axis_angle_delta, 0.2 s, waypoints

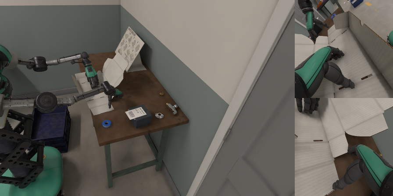R 692 -34 907, 1 0 -100, 62 79 0, 96, tips 15 -14 122, 21 105 124, 4 108 124, -13 108 121, -28 106 101. L 570 236 895, 1 -1 -100, -18 98 -1, 92, tips 15 8 124, 21 -98 125, 3 -100 124, -12 -100 122, -27 -100 105. Base. Camera 489 -1038 1771, 32 71 -63, 93 -35 8

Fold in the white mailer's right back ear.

right position: -1.3 -0.1 0.3; rotation: 0.24 0.03 0.97 2.2; thumb: 0.0 0.0 0.0; index: 0.1 0.3 -0.2; middle: 0.0 0.1 0.0; ring: 0.0 0.0 0.0; little: -0.1 0.0 0.0
left position: -0.2 0.1 -1.4; rotation: 0.46 0.88 -0.12 1.3; gripper: 8.8; thumb: 0.0 -0.4 0.1; index: 0.0 0.0 0.0; middle: 0.1 0.1 0.2; ring: 0.0 -0.1 0.0; little: 0.0 0.0 0.0
base: 0.0 0.0 0.0
